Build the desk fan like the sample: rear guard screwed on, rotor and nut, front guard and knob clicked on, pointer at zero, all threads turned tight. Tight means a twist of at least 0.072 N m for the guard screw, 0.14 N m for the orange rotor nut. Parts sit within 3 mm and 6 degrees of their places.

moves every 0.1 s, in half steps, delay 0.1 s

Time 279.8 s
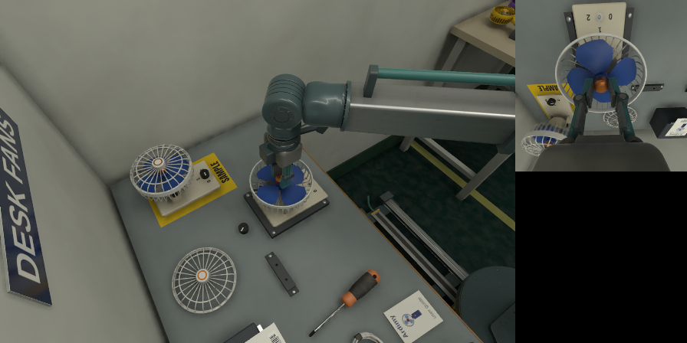C555 R508644350500600500534500406025e532586345

R500500500500596500500
R502500500500556500500
hold
hold
hold
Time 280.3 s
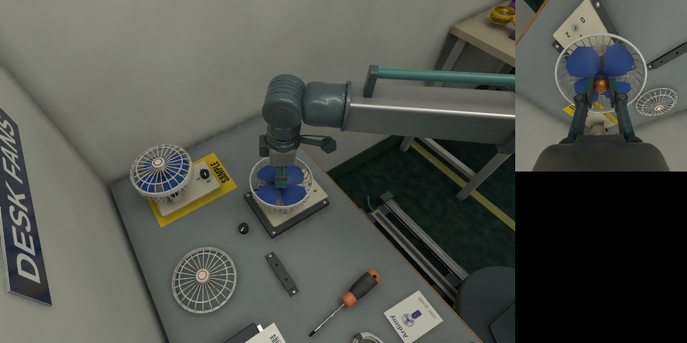C555 R508644350500600500494500400024e533586345

hold
R500500500500504500522
hold
hold
hold
hold
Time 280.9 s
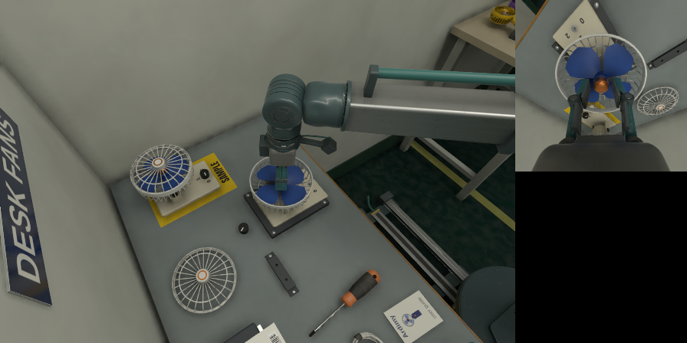C555 R508644350500600500492500400046e533586345

hold
R494494501
R485482501
R471468501500496498500
R458454496499488496500
R447456482500470490500
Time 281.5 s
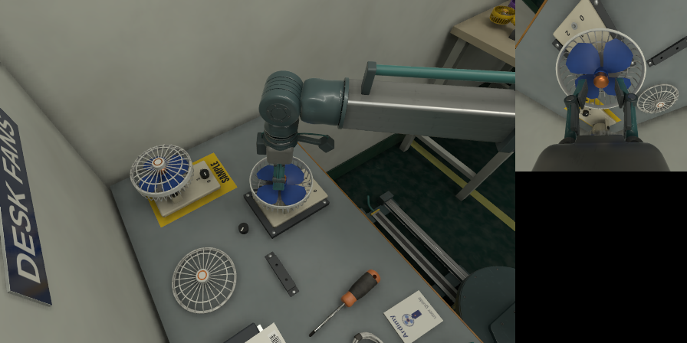C555 R505641350500600500493500400046e529583345

R442466462502444480500
R443484446505422473500
R447502435508408467500
R452514432512402468500
R456518430518400469500
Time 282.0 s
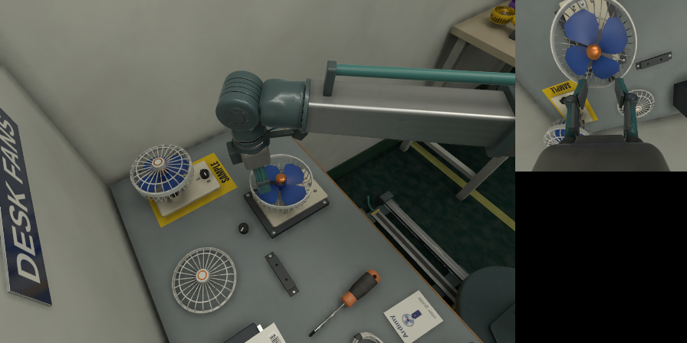C555 R494636342515599506537500407046e509581332

R458520431522400472500
R457520429527400475500
R456522430530398479500
R454522430532398484500
R454522430535398488500
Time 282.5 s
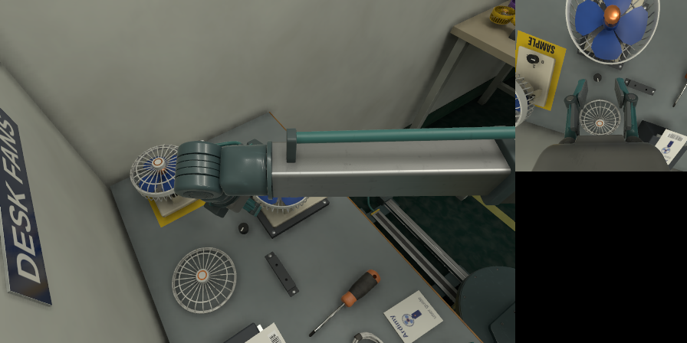C555 R485640328518592536589501454046e500589304

R452520430536400493500
R453520428537400497500
R453520428536398503500
R453522428535398509500
R451522427534398515500
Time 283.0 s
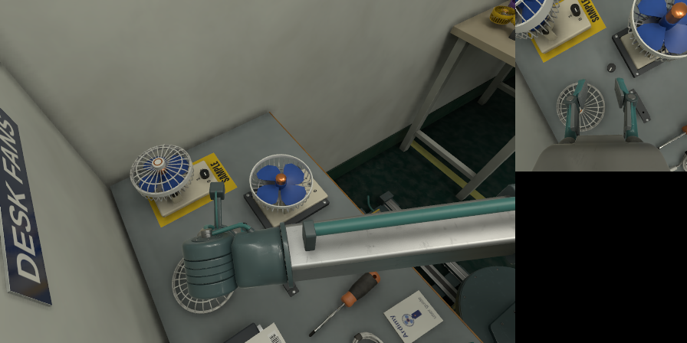C555 R475645312481577560596500529046e510599281

R451532425531400518500
R453544426528404522500
R461552438521420520500
R476554457513444515500
R486544477
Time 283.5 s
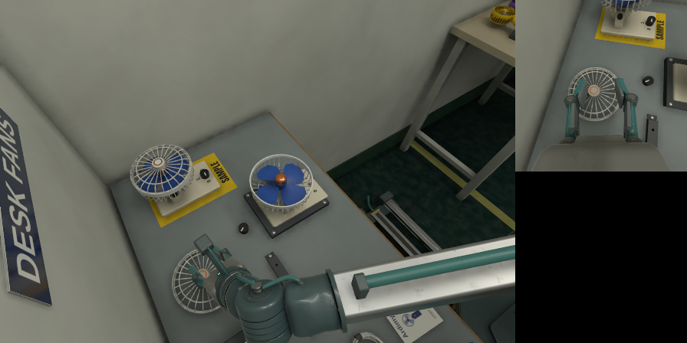C555 R466652300441563550564500576046e525614275

R494526491501486504500
R498512498
hold
hold
hold
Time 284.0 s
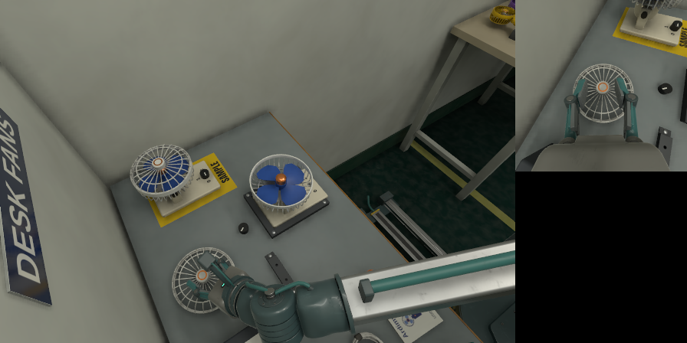C555 R465657298434560545557500582046e527618276

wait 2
R495508505
R490518508
R485534513502500500500
R483546515
R488546512
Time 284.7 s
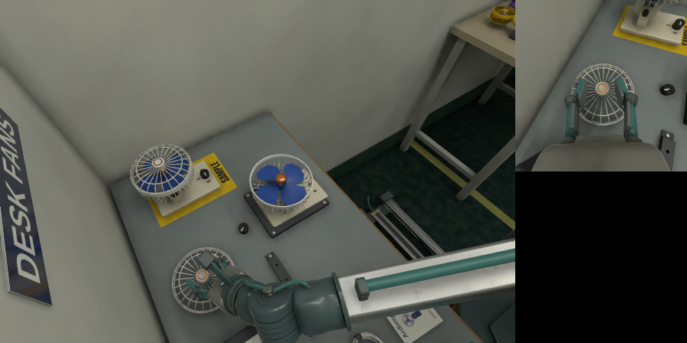C555 R464660299434560546557500582046e525622277

R493538507
R498526502
R500514500
hold
hold
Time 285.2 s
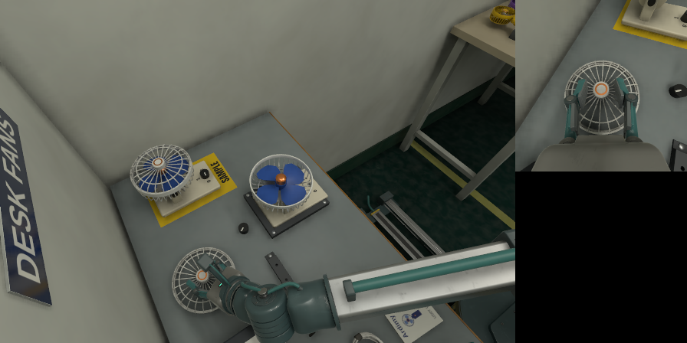C555 R463667300434560546557500582046e524627278

hold
R500500500500500500460
R500500500500500500460
R500500500500500500460
R500500500500500500460
R500500500500500500464
hold
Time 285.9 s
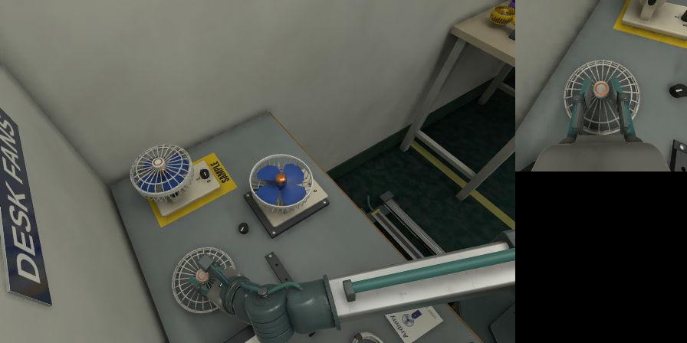C555 R463667300434560546557500582029e524627278

hold
hold
R500492500
R500476500
R502448502
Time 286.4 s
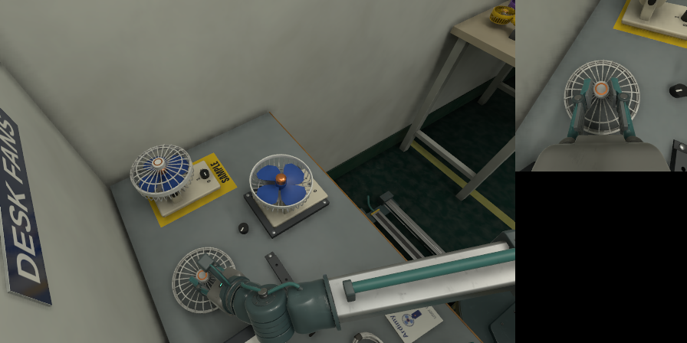C555 R463665300434560546557500582028e524626278

R505418505
R513394515
R524378525500502500500
R538378538
R549384552
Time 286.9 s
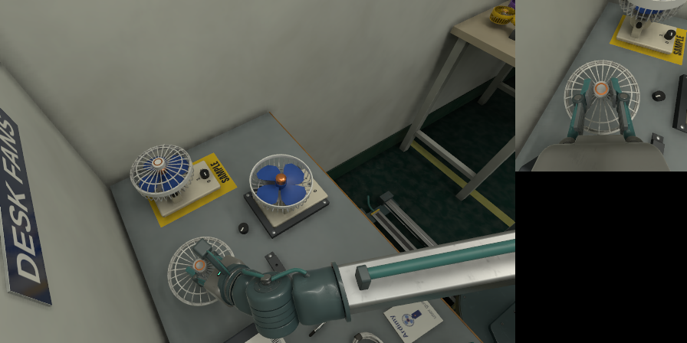C555 R466645304435560546557500582028e527608281

R562400567500502502500
R574416581
R583434589500502500500
R590450595500504500500
R593464599
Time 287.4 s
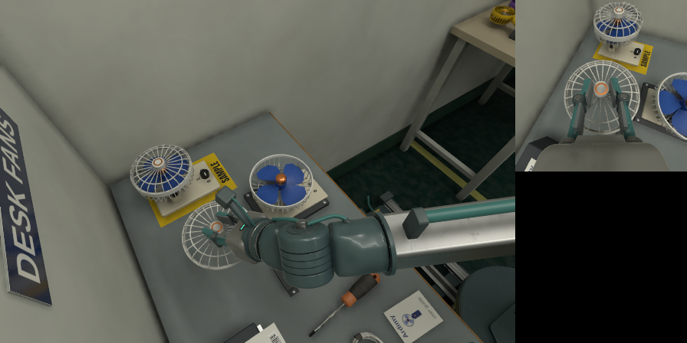C555 R479630317435560547558500581028e542593294

R595472600500506500500
R596480602
R596484602500506500500
R593494599500506500500
R584508592500506500500
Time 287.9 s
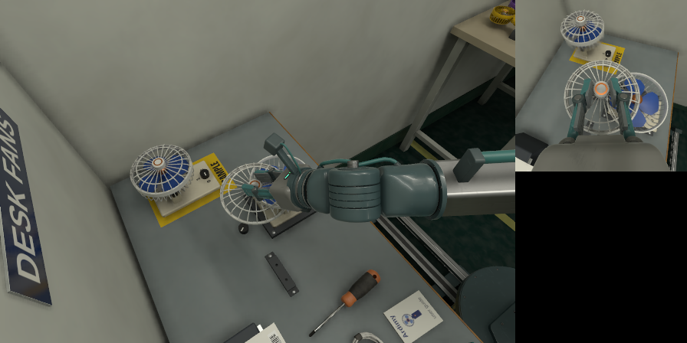C555 R498625338436560548561500579028e561589311

R568524572
R544538547
R524536525
hold
hold
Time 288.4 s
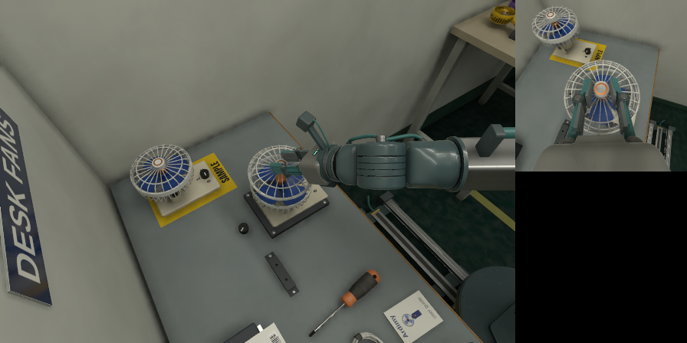C555 R509630349437560550563500578028e569594319

hold
hold
R498514500500500498500
R498528500
R498536500
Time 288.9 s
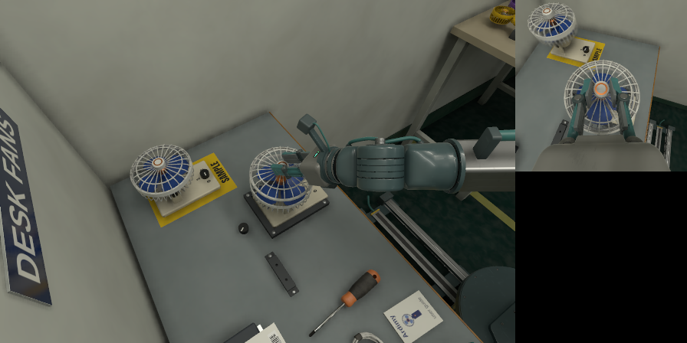C555 R509633350438561550563500578028e569595319

R498536500
R498528498
R500524498
R500522500
R500526500
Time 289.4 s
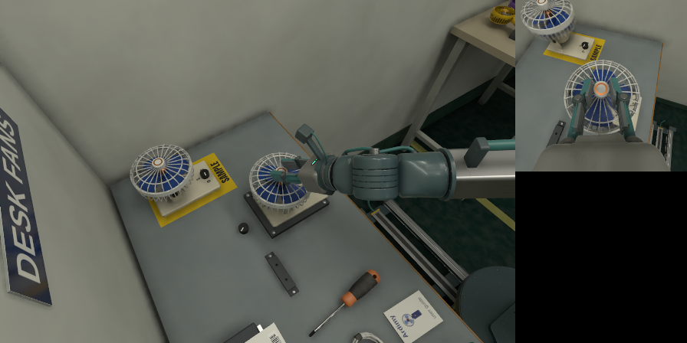C555 R509637349437559550562500578028e569600319

R500530500
R500534500
hold
hold
hold
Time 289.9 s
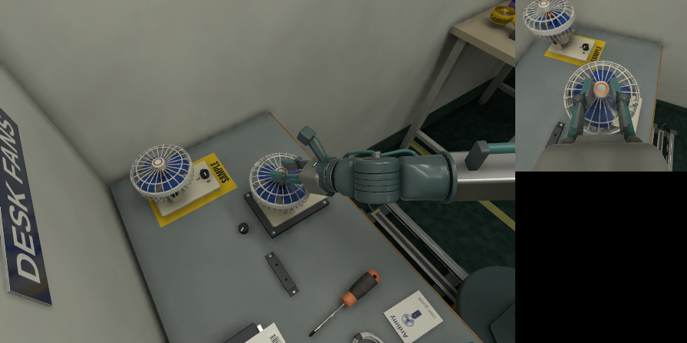C555 R509637349436558551562500579028e569601319

R500524500
R500514500
R500506500
R500498500
R500496500
hold
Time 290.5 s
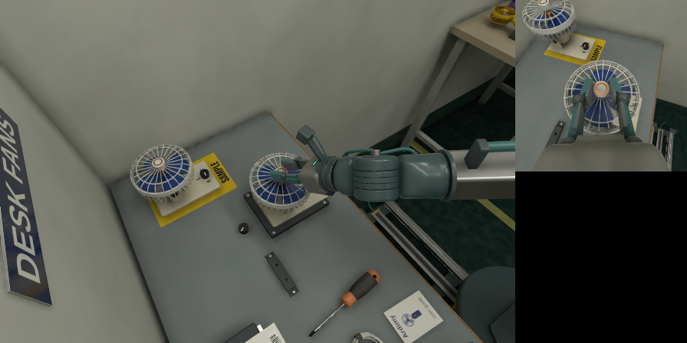C555 R509637349437560550562500579028e569600319

hold
R500496498500502500511
hold
hold
hold
